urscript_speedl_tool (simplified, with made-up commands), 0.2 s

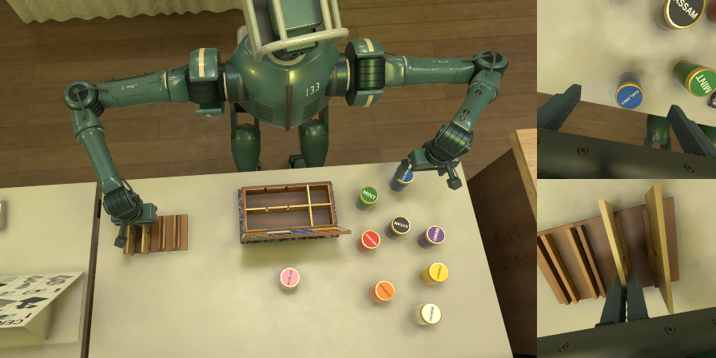R -370 1125 289, 0 100 0, -100 0 -6, 4. L 419 1011 404, 0 100 0, -100 0 -7, 110. Base. Camera 1929, 0 93 36, 100 0 0

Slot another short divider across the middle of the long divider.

right: speedl(in_tool([0.000, -0.005, -0.160, 0.00, 0.00, 0.00]), a=5)
right: rq_move(255)
left: speedl(in_tool([0.000, 0.000, 0.000, 0.00, 0.00, 0.00]), a=5)
left: rq_move(0)
set_base([0.000, 0.000, 0.00])
